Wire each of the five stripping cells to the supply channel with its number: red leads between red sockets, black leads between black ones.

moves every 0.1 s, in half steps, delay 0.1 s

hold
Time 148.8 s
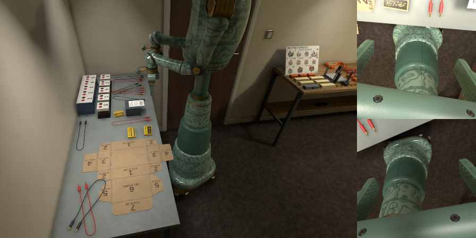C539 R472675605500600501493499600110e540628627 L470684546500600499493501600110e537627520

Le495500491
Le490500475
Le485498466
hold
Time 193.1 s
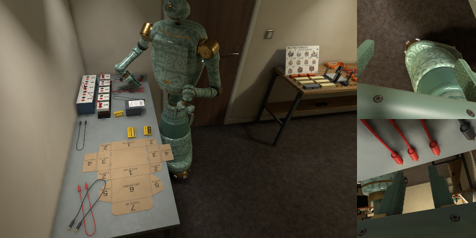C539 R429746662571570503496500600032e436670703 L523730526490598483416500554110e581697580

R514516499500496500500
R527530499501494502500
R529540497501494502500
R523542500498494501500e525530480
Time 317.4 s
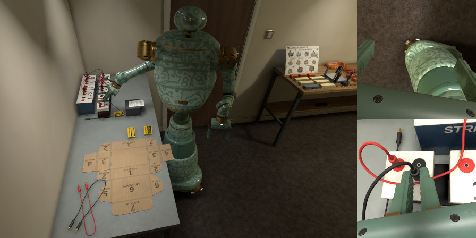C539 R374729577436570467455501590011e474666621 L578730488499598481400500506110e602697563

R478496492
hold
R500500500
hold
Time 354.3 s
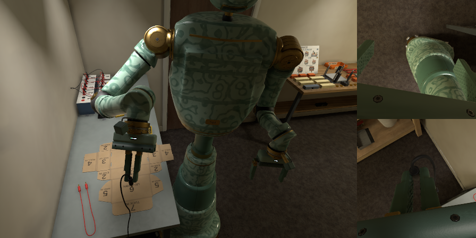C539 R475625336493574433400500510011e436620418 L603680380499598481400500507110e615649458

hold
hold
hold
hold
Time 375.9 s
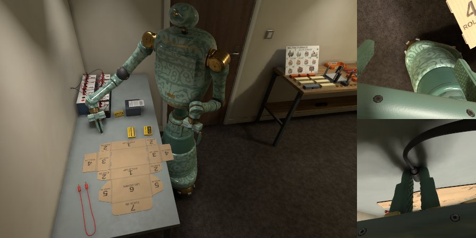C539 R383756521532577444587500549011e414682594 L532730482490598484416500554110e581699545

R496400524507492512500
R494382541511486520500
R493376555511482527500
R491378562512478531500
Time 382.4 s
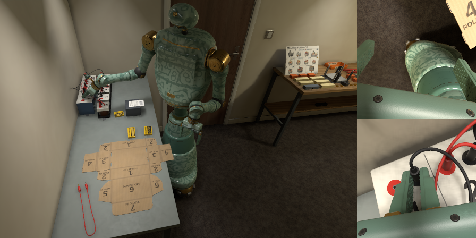C539 R337727584423564499498499600011e440693624 L532730482490598484416500554110e581699545

R503498500500500500521
hold
hold
hold
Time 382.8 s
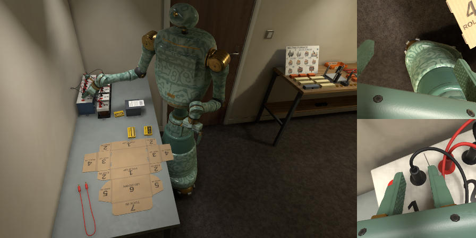C539 R337726584423564499498499600032e440693624 L532730482490598484416500554110e581699545

R514492501
R540474501e527504514
R568460501505494493500e537502527
R585456503512484483500e532496536
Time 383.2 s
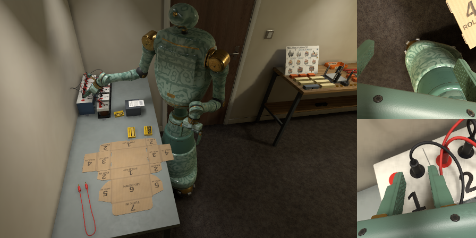C539 R343723584424564499497498600032e443693625 L532730482490598484416500554110e581699545

R583466504516470472500
R568480504515456467500
R554490503511448466500
R548494502506444467500
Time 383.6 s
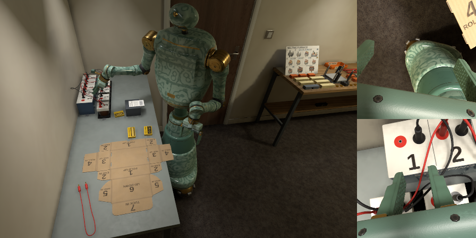C539 R358717585439578490473491596032e446691635 L532730482490598484416500554110e581699545

R548492502506442469500
R549490504506440472500
R551490505508438475500
R550494508514438479500
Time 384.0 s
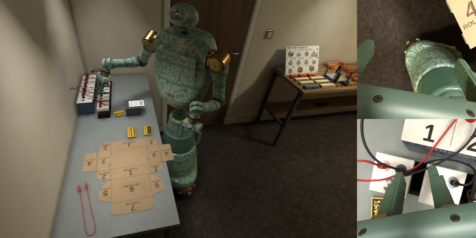C539 R368715585464590473435497576032e440680648 L532730482490598484416500554110e581699545

R550502511522444482500
R548518515534450485500
R547530516546458486500e440456502
R542532520554470487500e425452486
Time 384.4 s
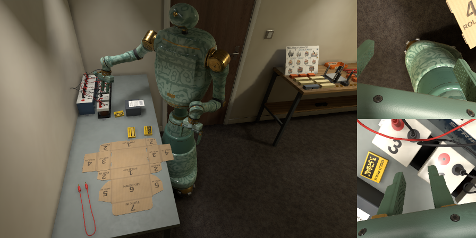C539 R379718588485597482411494545032e433669654 L532730483490598484416500554110e581699545

R539530523560478488500e406442470
R537526524562484488500e397440449
R534524524564490487500e405458430
R533520525563494482500e429490419
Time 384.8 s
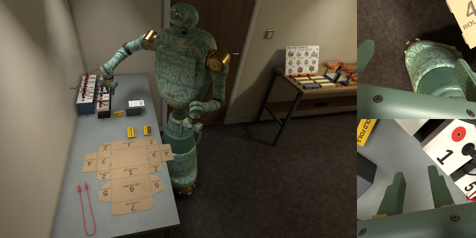C539 R387724592493597524404487526032e415659649 L532730482490598483416500554110e581699545

R536520525560492479500e457520419
R542520520557488475500e470528419
R537520514547484475500e474518426
R525514508532486479500e480506447
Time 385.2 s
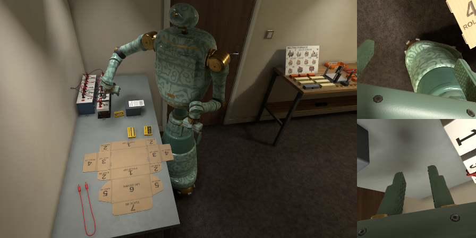C539 R395729597505576564401494514032e402661628 L532730482490598483416501554110e581699545

R515508506517490486500e490504469
R508504504507496492500
R504500502
hold
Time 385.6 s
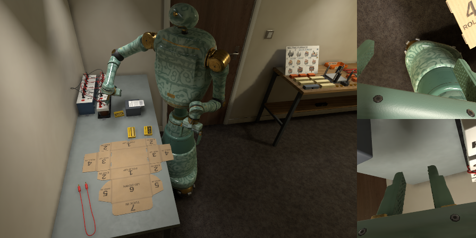C539 R397730598507571571400500509032e401661624 L532730482490598484416500554110e581699545

hold
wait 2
R501502502
hold
hold
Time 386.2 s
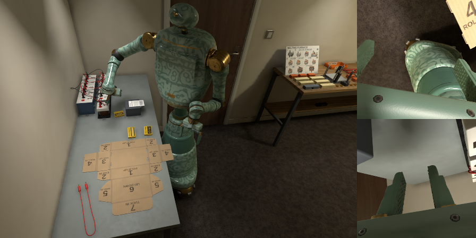C539 R397730598507571570400500509032e401661624 L532730482490598484416500554110e581699545

hold
B502501501
B506506506
B513512512
R502498496 B520519517
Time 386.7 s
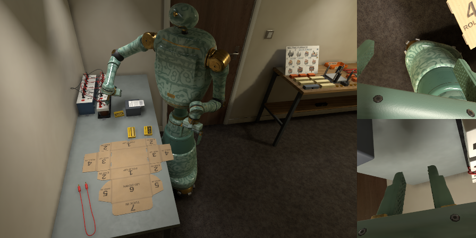C539 R397731596506571570400500509032e401661622 L532730482490598483416501554110e581699544

B526524522
B529528526
B531530528
B532530527
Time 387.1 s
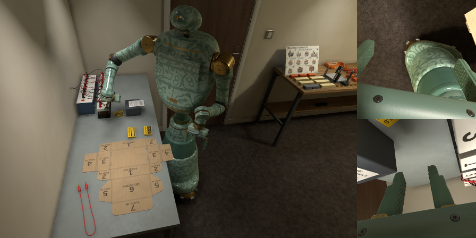C539 R399731575502571571400500503032e401661601 L541730469491598483413500549110e586699534

B531529526
B527526524
B523522521
B518516516
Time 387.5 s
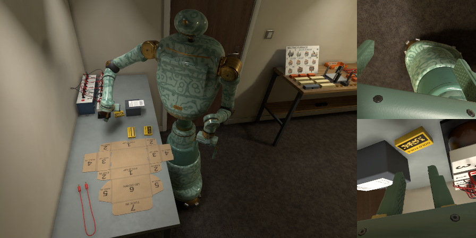C539 R403731548497571571400500495032e403661575 L553730453492598482409500542110e592699522

B511510510
B505504504
B504503503
B510506507
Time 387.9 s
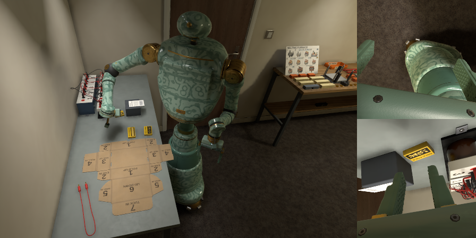C539 R405730537494570571400500492032e404661564 L558730447493598482408500539110e595699517

B517510512
B523514517
B527517520
B530519523
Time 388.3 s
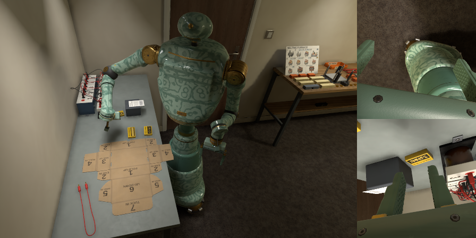C539 R406731526492571570401500489032e404661553 L562730441493598482407500536110e597699512

B532520524
B534521525
B533521525
B531520524
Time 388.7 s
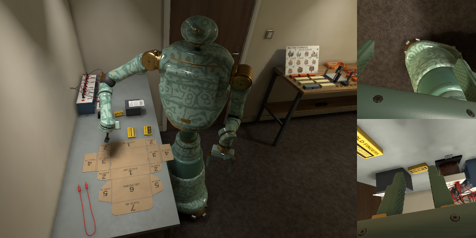C539 R410731502487571570402500482032e406661529 L571730428495598481404500529110e601699501

B528517520
B524514517
B518511513
B511507509
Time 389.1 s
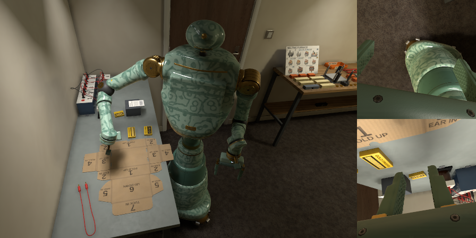C539 R415730481483571569403500476032e409661507 L580730417496598481403500523110e605699492

B505503504
B504502503
B508503505
B514506510
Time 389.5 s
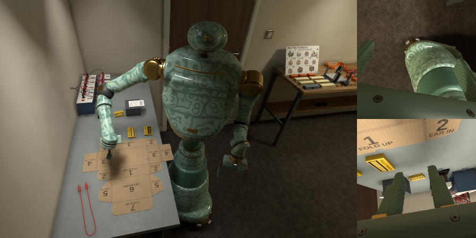C539 R416730475482571568403500474032e410661501 L583730414496598481402500521110e607699489

B520508515
B525510518
B529511520
B532513522
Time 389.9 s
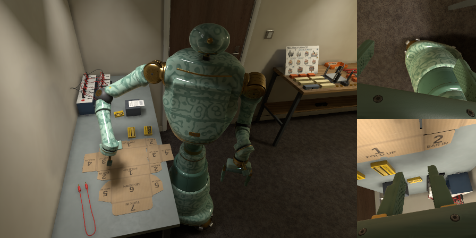C539 R419730462479571567405500470032e412661488 L587730408497598481402500518110e609699484

B534514524
B534514525
B533513524
B531513522
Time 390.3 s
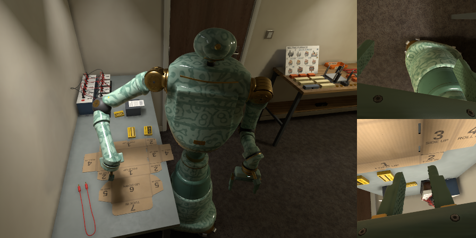C539 R424730439474571566407500464032e415661464 L596730396498598481401500511110e612699474

B528511520
B524509517
B519507513
B513505509
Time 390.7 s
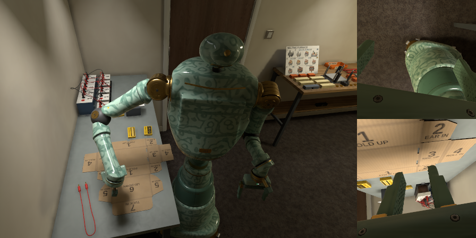C539 R430730419471571564409500458032e420661444 L604730387499598481400500505110e615699466

hold
hold
hold
hold
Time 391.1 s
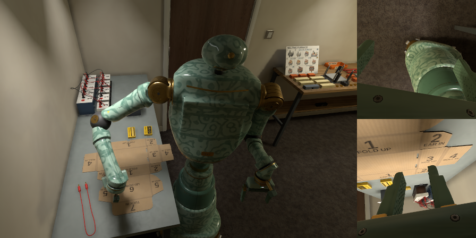C539 R432730414470571564410500457032e421661439 L606730384500598481400500503110e616699463

hold
R472498491e493488498
R440496487e490482500
R410494478
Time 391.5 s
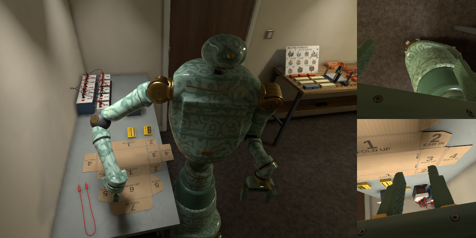C539 R430730414470571564410500457032e421660439 L606730385500598481400500503110e616699463

R393496473
R384500471
R389504471
R411508476
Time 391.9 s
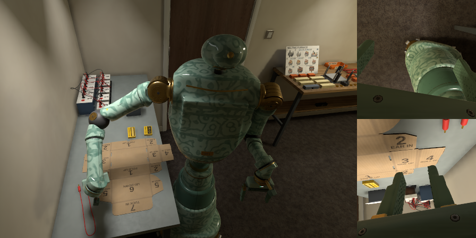C539 R409730409470570564410501457032e420659438 L606730385500598481400500503110e616699463

R442512485
R472510491
hold
hold
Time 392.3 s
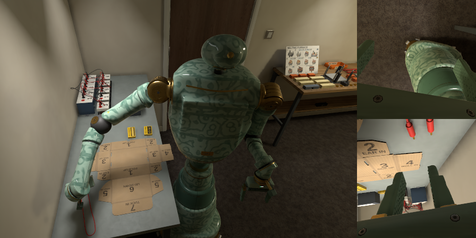C539 R395732406470570565410501457032e423663435 L606730385500598481400500503110e616699463

hold
R496528514498498501490
R490556526498496501500
R490568532
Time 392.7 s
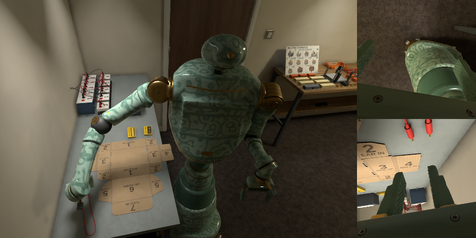C539 R395734406469571564410500457027e423663435 L606730385500598481400500503110e616699463

R490568529498496501500
R492568522
R494568515
R498548507497498500500
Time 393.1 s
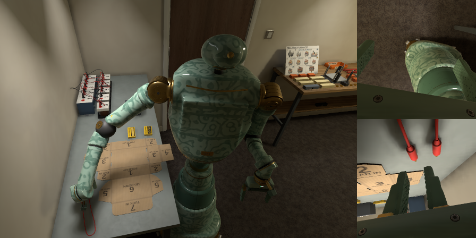C539 R392749412468570563411500455022e428670435 L606730385500598481400500503110e616699463

R500526500
R500510500
hold
R500500500500500500500
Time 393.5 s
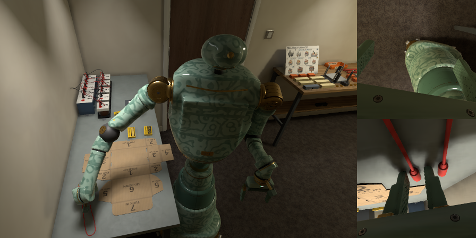C539 R392756413467571562411499454022e431673433 L606730385500598481400500503110e616699463

hold
R500500500500500500478
hold
hold
hold
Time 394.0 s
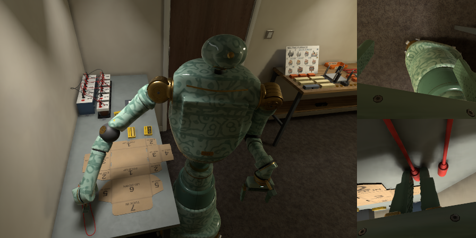C539 R392756413467571562411500454011e431673433 L606730385500598481400500503110e616699463

hold
hold
R500498500 L500496500
R500490500e504496502 L500488500e500490500
R500478500e507484502 L500478500e500478500
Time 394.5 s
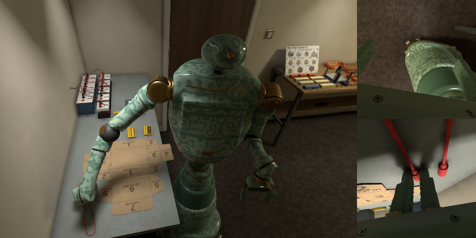C539 R392756413467571562411499454011e431673433 L606730385500598481400500503110e616699463

R500466500e508472501 L500468500e501466502
R500458500e505464503 L500458500e500460500
R501448502e501458507 L500448500e493458498
R500446500e499456508 L500446500e492458499
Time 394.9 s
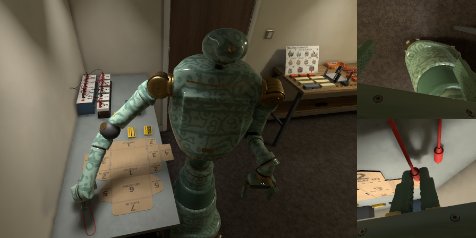C539 R392749413467571562411499454011e432668433 L606723385500598481400500503110e616693463

R500452500e503458503 L500452500e497458500
R501458502e506460501 L501458502e500458500
R500458500e504460502 L501458502e501458502
R500456500e503460503 L501456502e498458501
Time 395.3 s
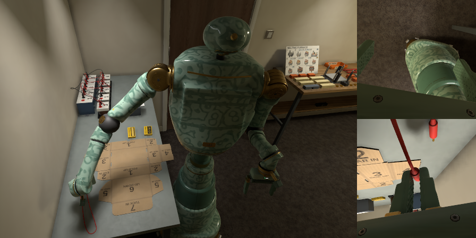C539 R392739413467571562411499454011e432659434 L606713385500598481400500503110e615684463

R501458502e504462502 L500458500e500458500
R501458502e504460502 L500458500e500458500
R500456500e503460500 L500458500e500458500
R500458500e504460499 L500460500e500458500
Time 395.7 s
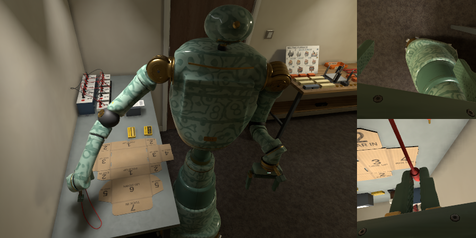C539 R392730413467571562411499454011e433651435 L606704385500598481400500503110e615675463

R500460500e504462499 L500460500e501458502
R500458500e503462500 L501458502e500458500
R500458500e503462500 L501458502e500458500
R500458500e504460502 L500458500e500458500
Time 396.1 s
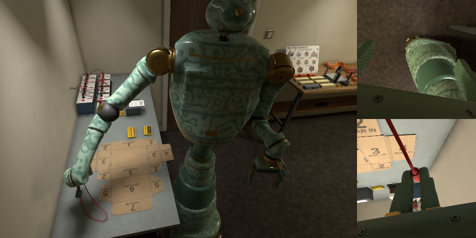C539 R392721413467571562411499454011e434642434 L606695385500598481400500503110e615667463

R500458500e503462500 L500458500e500458500
R501458502e504462502 L500458500e500458500
R501458502e504462502 L500458500e500458500
R500462500e506462498 L500462500e504456502
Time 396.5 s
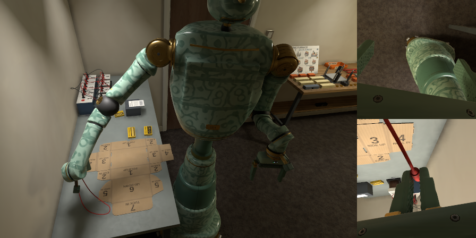C539 R392712413467571562411499454011e435634435 L606686385500598481400500503110e615658463

R500470500e512466490 L501472502e509456505
R502480499e511478491 L501482502e509470505
Re506492498
hold
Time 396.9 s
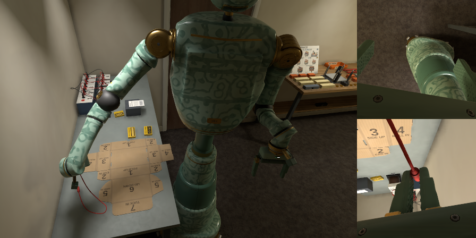C539 R392706413467571562411499454011e437627433 L606680385500598481400501503110e616649463

hold
hold
hold
hold
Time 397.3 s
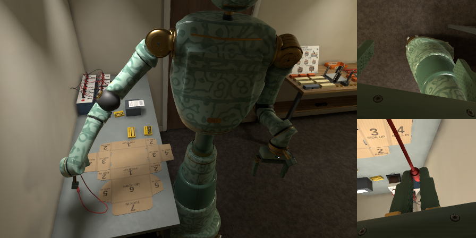C539 R392706413467571562411499454011e437627433 L606680385500598481400500503110e616649463

hold
hold
hold
hold
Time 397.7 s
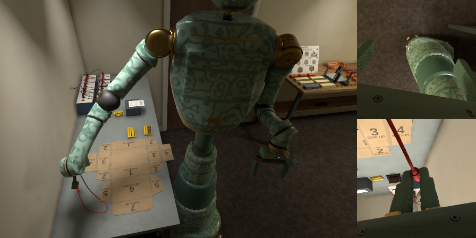C539 R392706413467571562411499454011e437627433 L606680385500598481400500503110e616649463

hold
R500496500497502500500
R501482502486508501500
R501462502473516504500
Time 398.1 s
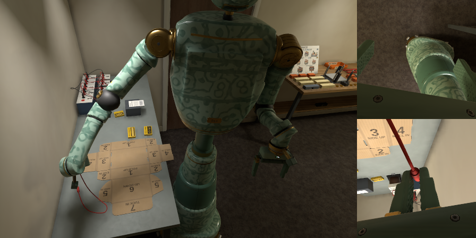C539 R392705413468572561411499455011e436627434 L606680385500598481400500503110e616649463

R501440502458526506500
R503426500450532505500
R504420499444536504500
R505418496443536503500e461430604
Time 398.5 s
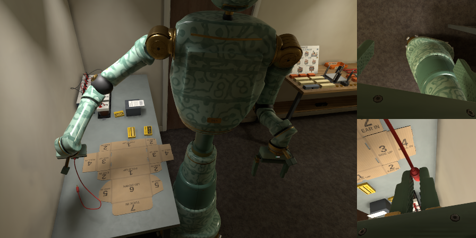C539 R392692413474587541405483475011e426620452 L606680385500598481400500503110e616649463

R504416492442534501500e482448602
R502414490441534504500e507474600
R501412492443536505500e528500595
R498410494444536507500
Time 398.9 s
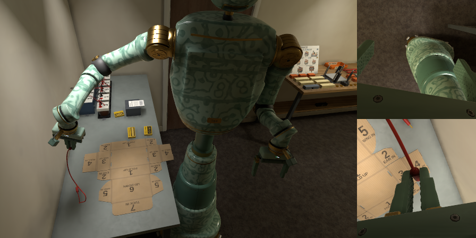C539 R393675411477597507403477508011e422609474 L606680385500598481400500503110e616649463

R495410497448536509500
R493408498449536510500
R495410497449536513500
R495408497449536513500
